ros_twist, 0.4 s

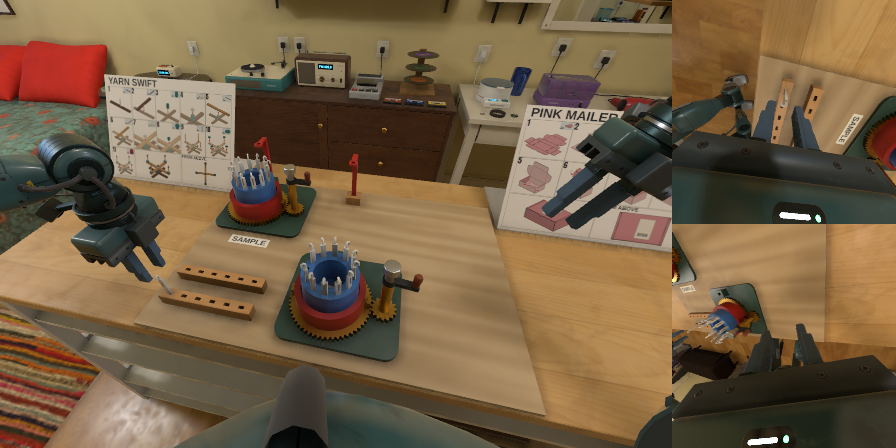R 385 -367 245, 5 38 -92, -24 -89 -38, 34. L 453 286 116, -1 0 -100, 95 -31 -1, 24. Base. Head -6 43. Camera 112 -8 510, 73 -7 -68, -10 -100 0

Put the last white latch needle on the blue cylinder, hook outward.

right_twist: {linear: {x: 0.000, y: 0.000, z: 0.000}, angular: {x: 0.00, y: 0.00, z: 0.00}}
right_gripper: {position: 0.034}
left_twist: {linear: {x: 0.000, y: 0.000, z: -0.083}, angular: {x: 0.00, y: 0.00, z: 0.03}}
left_gripper: {position: 0.024}
cmd_vel: {linear: {x: 0.000, y: 0.000}, angular: {z: 0.000}}
head: {pan: 0.00, tilt: 0.00}
